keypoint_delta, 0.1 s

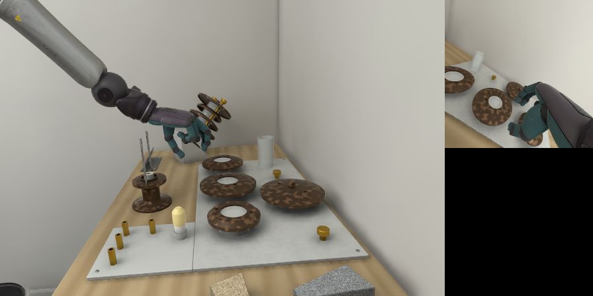R -87 212 724, 28 95 13, 95 -30 10, 45, tips 15 17 124, 24 77 125, 6 77 125, -10 40 66, -21 39 60. Base. Camera 1197, -1 28 96, 100 5 0

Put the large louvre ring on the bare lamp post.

R526524515496502493498497522t500500500i500500500m500500500l500500500
